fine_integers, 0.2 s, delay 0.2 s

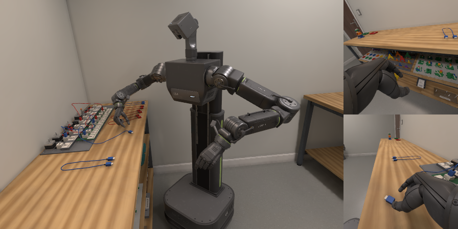R 340 -290 50, -16 60 -79, 98 21 -4, 17, tips 12 19 105, 13 60 106, 5 37 62, -9 34 55, -19 34 49. L 425 298 50, -1 -48 -88, -100 0 1, 17, tips 12 -19 104, 13 -60 105, 5 -36 62, -8 -34 56, -18 -33 50. Base. Camera 993 679 526, -69 -63 -36, -65 76 -6
34050,-28967,4991,-16138,-19783,-5175,1723,1243,1873,10492,1303,6019,10571,481,3692,6178,-865,3412,5512,-1852,3399,4872,42524,29840,5011,19380,-19423,4867,1654,1236,-1904,10427,1279,-5999,10537,536,-3637,6214,-826,-3357,5561,-1800,-3314,4957,0,0,0

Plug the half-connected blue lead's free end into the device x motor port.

34043,-30147,4404,-16891,-18328,-6907,1711,1184,1848,10492,1292,6043,10550,473,3700,6196,-866,3415,5526,-1809,3404,4787,42506,29827,5025,19384,-19428,4871,1681,1219,-1908,10481,1266,-5995,10537,533,-3598,6251,-828,-3362,5591,-1781,-3315,4954,-5,-12,3
